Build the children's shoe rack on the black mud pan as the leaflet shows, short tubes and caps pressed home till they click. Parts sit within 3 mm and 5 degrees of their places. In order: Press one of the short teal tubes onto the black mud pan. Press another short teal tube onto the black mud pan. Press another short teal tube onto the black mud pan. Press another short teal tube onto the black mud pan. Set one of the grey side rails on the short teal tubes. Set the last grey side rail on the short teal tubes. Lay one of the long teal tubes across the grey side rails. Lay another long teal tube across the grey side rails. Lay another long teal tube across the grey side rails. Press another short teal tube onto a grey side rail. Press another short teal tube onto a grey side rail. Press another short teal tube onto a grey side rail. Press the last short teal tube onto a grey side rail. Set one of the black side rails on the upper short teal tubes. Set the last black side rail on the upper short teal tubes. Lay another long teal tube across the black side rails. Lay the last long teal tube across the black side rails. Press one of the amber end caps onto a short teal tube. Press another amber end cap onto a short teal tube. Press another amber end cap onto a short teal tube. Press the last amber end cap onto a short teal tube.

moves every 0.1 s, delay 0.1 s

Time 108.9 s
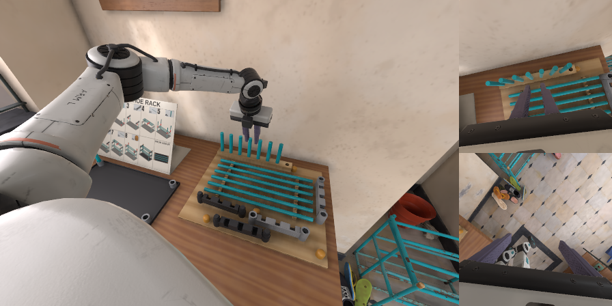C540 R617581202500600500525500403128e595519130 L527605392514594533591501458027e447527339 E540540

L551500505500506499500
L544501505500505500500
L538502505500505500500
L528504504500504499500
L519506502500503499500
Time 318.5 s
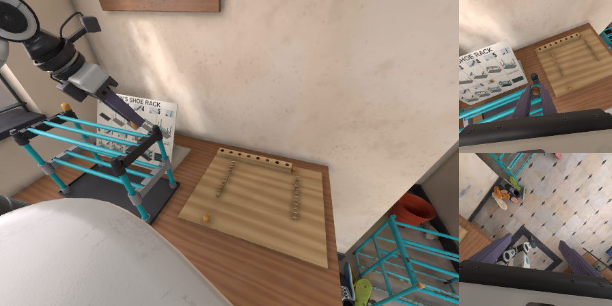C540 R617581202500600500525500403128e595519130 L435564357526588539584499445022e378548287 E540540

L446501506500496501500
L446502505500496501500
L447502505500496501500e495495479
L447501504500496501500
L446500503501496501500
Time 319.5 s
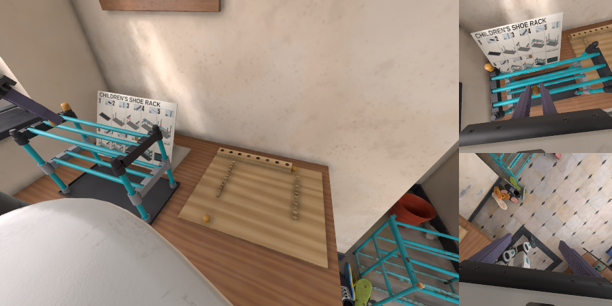C540 R617581202500600500525500403128e595519130 L376565362521588542591499458022e374548272 E540540

L448501502500496501500e501492510
L450501503500496501500e502490513
L455502502500496501500
L462503502500497501500
L472504502501497502500
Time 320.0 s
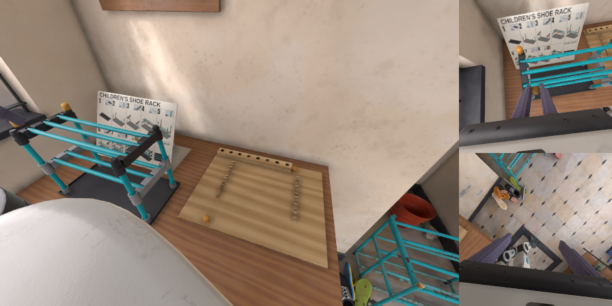C540 R617581202500600500525500403128e595519130 L349566362519588543593498463022e375542278 E540540

L481505502
L490504502500499501500
L497502501
L500500501
hold
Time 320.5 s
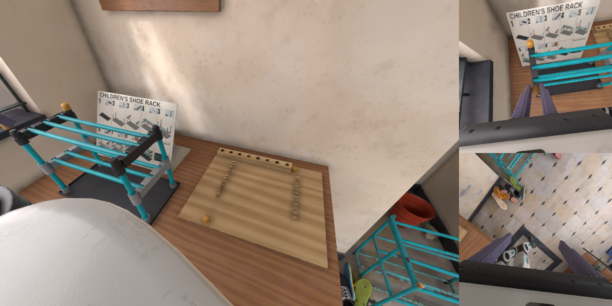C540 R617581202500600500525500403128e595519130 L342568363516588544594500465022e376540281 E540540

hold
hold
L501505500
L501510500
L500512500
L500512500
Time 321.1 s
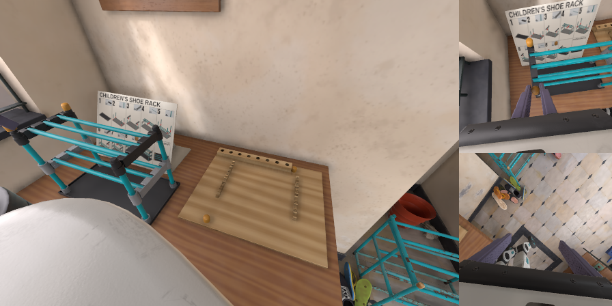C540 R617581202500600500525500403128e595519130 L342571363516588544594500465022e375541281 E540540

L500512499
L500512499
L499512500
hold
hold
L499507501
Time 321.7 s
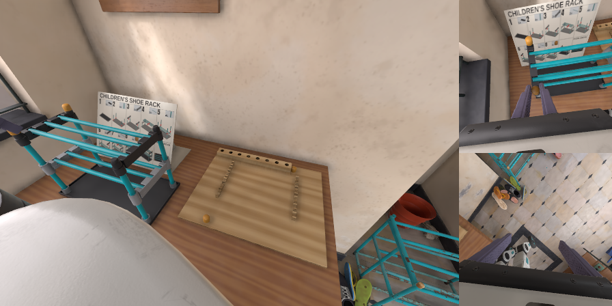C540 R617581202500600500525501403128e594519131 L342572364516587546594501465022e374544279 E540540

L500502501499500500513
L500501501500500500500
hold
hold
L500497500
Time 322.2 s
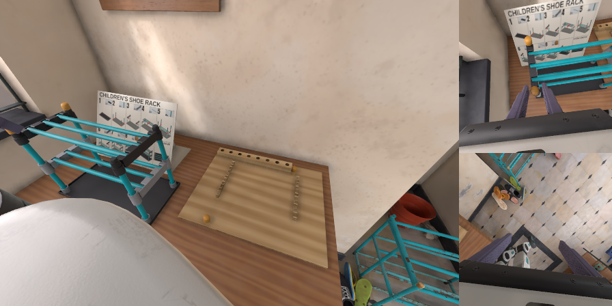C540 R617581202500600500525500403128e595519130 L343572363516588545594501465035e375544278 E540540

L500488500
L502479500
L511478502
L521482505499500501500
L534491507497500501500
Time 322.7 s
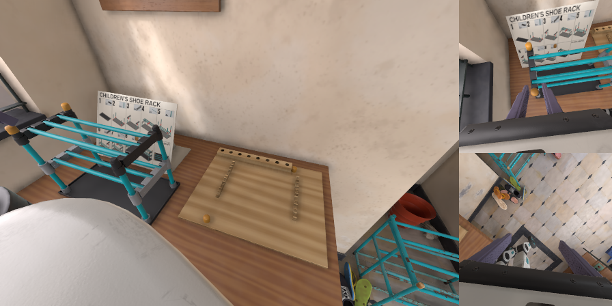C540 R617581202500600500525500403128e595519130 L345565363516588545594501465035e375540280 E540540

L544499509496500501500
L549503510497500501500
L551504510497500500500
L552505510496500500500
L552505511496501500500
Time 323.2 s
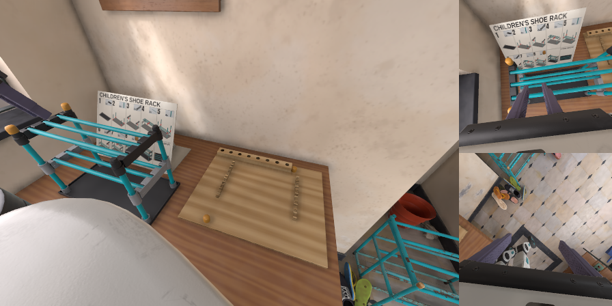C540 R617581202500600500525500403128e595519130 L368564368513591540594502466035e375543279 E540540

L552505511496501500500
L552505510496500501500
L552505510496500501500
L552504511497501500500
L552505511497501500500
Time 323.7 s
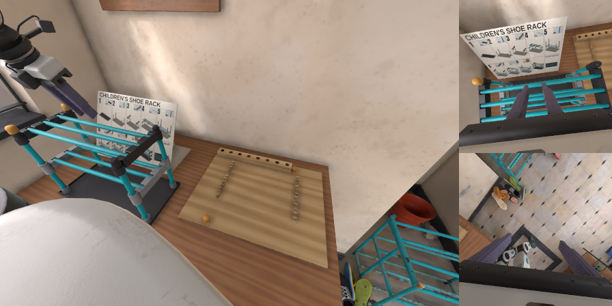C540 R617581202500600500525500403128e595519130 L397567373511594533594501466035e377541287 E540540

L552506510496500501500
L551507510496500501500
L551508511497501500500
L551510510497501500500
L550512510496500501500
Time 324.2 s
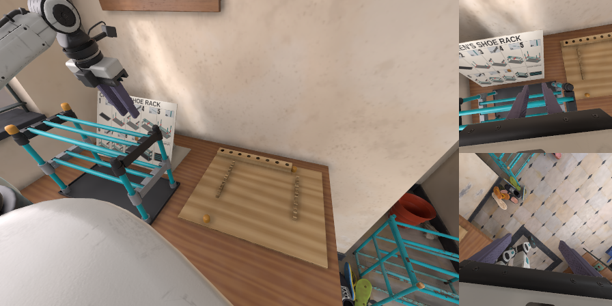C540 R617581202500600500525500403128e595519130 L426570379509596527594501465035e384538302 E540540

L549515510496500501500
L549517510497500501500
L547521510497500501500
L545525510497500501500
L540530508498500500500
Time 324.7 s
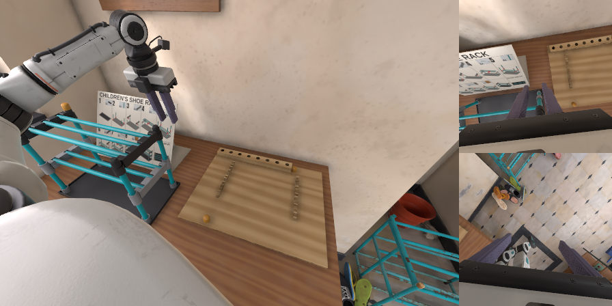C540 R617581202500600500525500403128e595519130 L453579384507598520594501466035e399538320 E540540

Re500500500 L534534506498500500500e520503515
L524534505
L516532504499501500500
L508528502
L503521500
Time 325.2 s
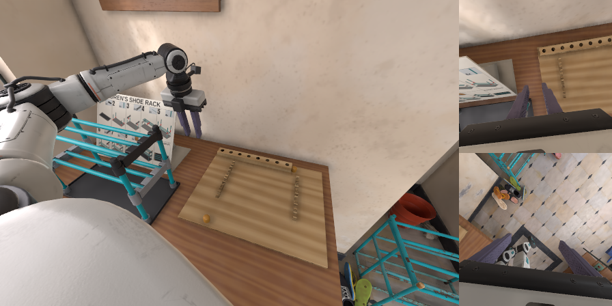C540 R617581202500600500525500403128e595519130 L469597387505599516594500465035e409541328 E540540

L501511499
L500503500
hold
hold
hold
B496500494
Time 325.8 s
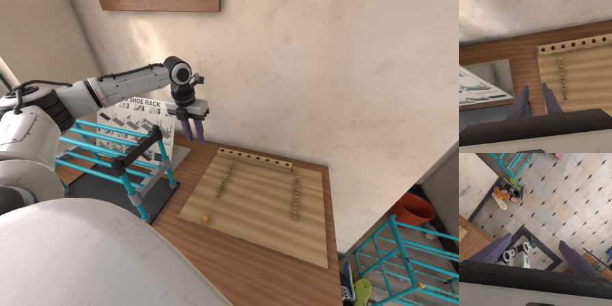C540 R617581202500600500525500403128e595519130 L470603387506599516594500465035e409542328 E540540

B489500482
B481501469
B474501458
R499500498 L501499499 B467501448
B462502439
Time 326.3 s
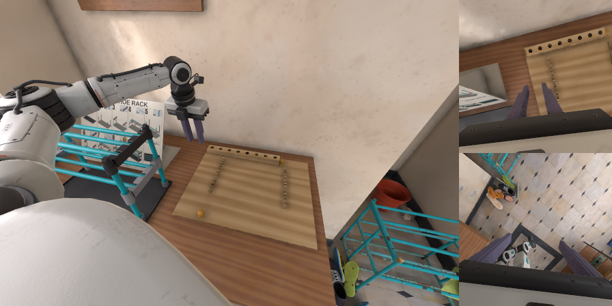C540 R617581202500600500525500403128e598519134 L470603387506599516594500465035e408542327 E540540

B458503432
R500499499 L500500500 B455503428
B454503425
L500500500 B454503425
R499500500 B455503427
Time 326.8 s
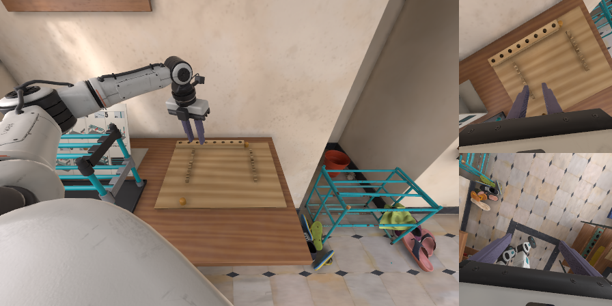C540 R617581202500600501525501403128e598518135 L471603387506599516594500465035e408542328 E540540

B457503431
B461503436
B466502444
B472501454
B479501466
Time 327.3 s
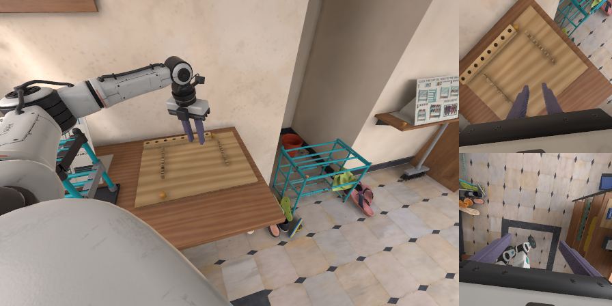C540 R617581202500600501525501403128e597518133 L471603387506599516594500465035e409542328 E540540

R501500502 L499501501 B486500478
L499501501 B494500490
R500501502 L499501500 B503500495
B514500492
L500501501 B524500485
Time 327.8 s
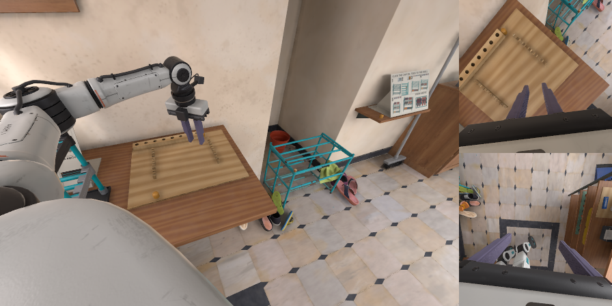C540 R617581202500600501525500403128e595519130 L470603387506599516594500465035e409542327 E540540

B534499477
R501501500 L502500501 B543498471
L502500501 B551498466
B557498462
R501500500 B561498459
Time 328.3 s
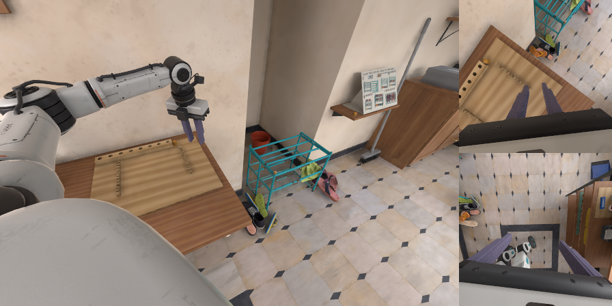C540 R617581202500600500525500403128e594519129 L470603387506599516594500465035e406542324 E540540

B564498457
B566498456
B566497457
B563497458
B559498461
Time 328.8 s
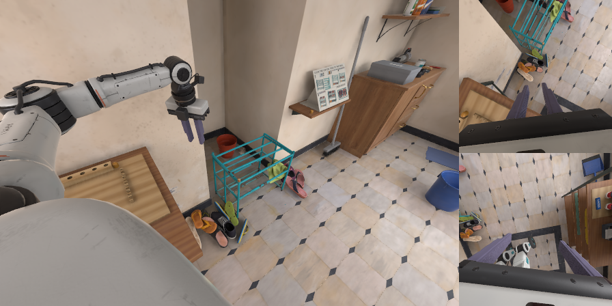C540 R617581202500600500525500403128e594519129 L470603387506599515594500465035e405542324 E540540

B553498464
B546498469
B538499475
B528500482
B518500488
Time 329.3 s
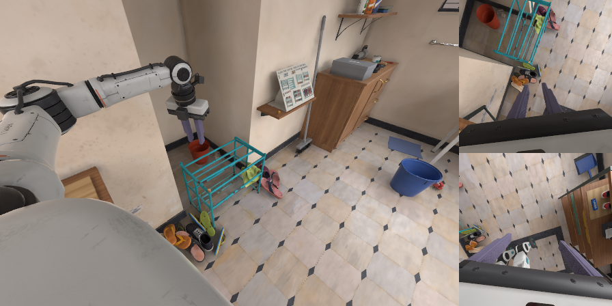C540 R617581202500600500525500403128e594519129 L470603387505599515594500465035e407542326 E540540

R499499500 L498499499 B508500495
B502500504
B502500515
B506500526
R500500502 L499502501 B510500536
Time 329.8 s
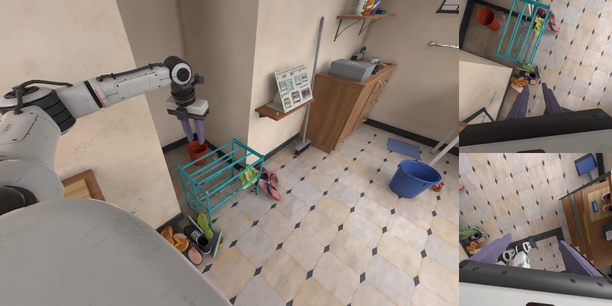C540 R617581202500600500525500403128e594519129 L470602388506599516594500465035e411542329 E540540

B513501545
L499500500 B515501554
L499500500 B516501562
R500500501 L499500500500499500500 B517501568
B518501573
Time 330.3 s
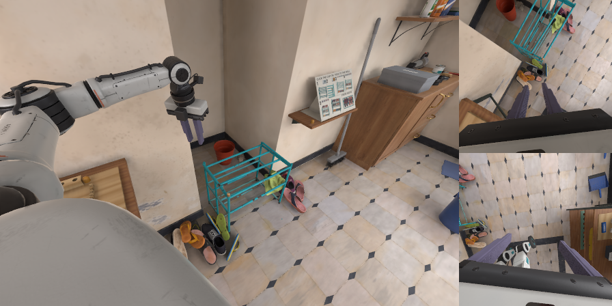C540 R617581202500600500525500403128e592519127 L470603387506599516594500465035e411542329 E540540

B519501576
B520501578
B520502577
B519502575
B518501572
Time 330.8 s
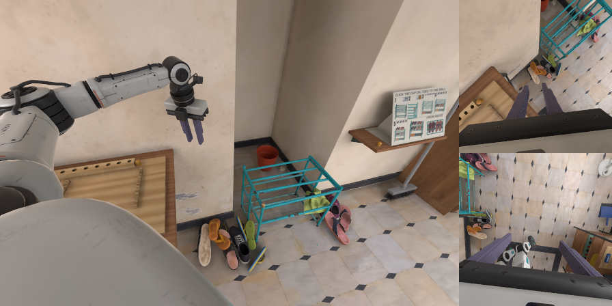C540 R617581202500600500525500403128e592520127 L469603387506599516594500466035e411542329 E540540

B517501568
B515501561
B513501553
B511500545
R500500499 B509500535
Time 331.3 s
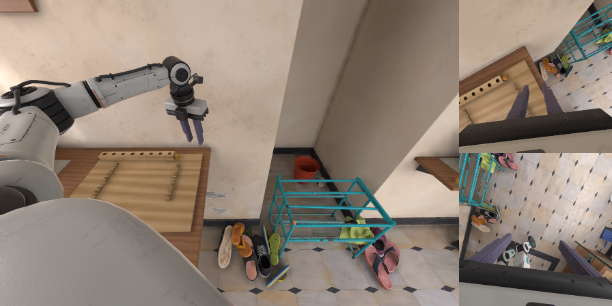C540 R617581202500600500525500403128e594520128 L469603387506599516594500466035e410542328 E540540

L501500500 B506500524
L501500500 B504500513
R500500499 L501500500
R500500499
L501499500
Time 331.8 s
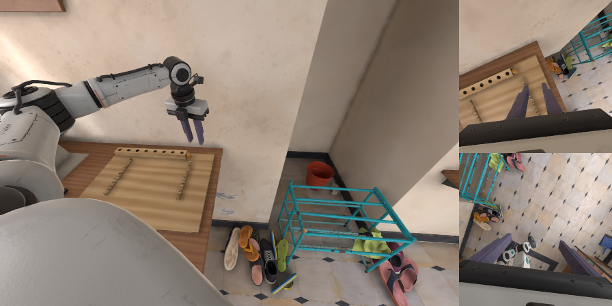C540 R617581202500600500525500403128e595519131 L470603387506599516594500466035e409542327 E540540

hold
R500500500 L500500500500501500500
hold
hold
L499498501500496500500
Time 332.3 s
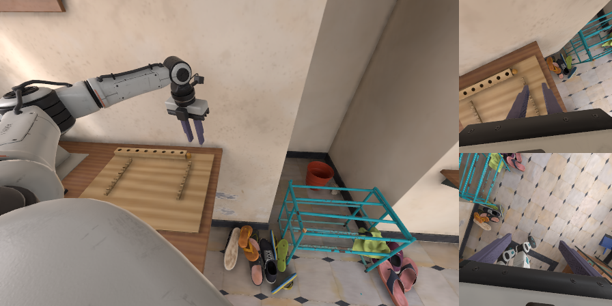C540 R617581202500600500525500403128e595519130 L470603387506599516594500465035e409542328 E540540

L499497502501492500500
L499497503501490500500
L498499504501489500500
L497501505501489499500
L497503505501489499500
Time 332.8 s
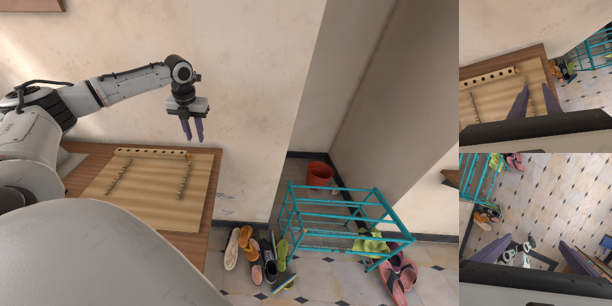C540 R617581202500600500525500403128e595519130 L469602389503598518598500481035e410542328 E540540

L496504505501488500500
L496505505502488500500
L496505506502487500500
L496505507501487500500
L496507507501486500500
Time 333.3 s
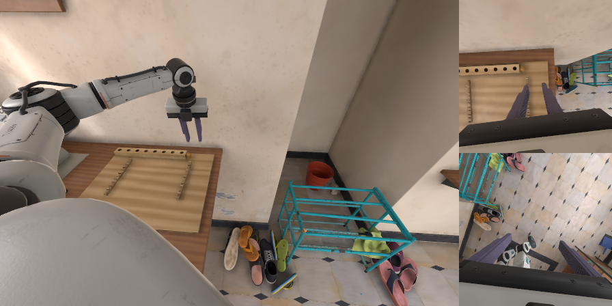C540 R617581202500600500525500403128e595519130 L467604392499598521600500504035e411543328 E540540

L495508507502485501500
L494508508502485501500
L494508508502484500500
L494509509502483500500
L494510509502483501500
